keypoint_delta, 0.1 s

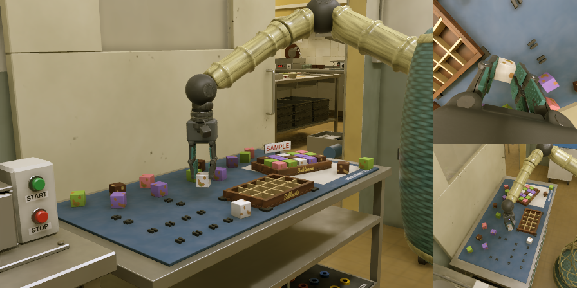R -45 336 1307, 0 100 0, -99 0 14, 36. Camera 427, 0 19 98, 100 2 0

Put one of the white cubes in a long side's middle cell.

R524492508490499482511499517
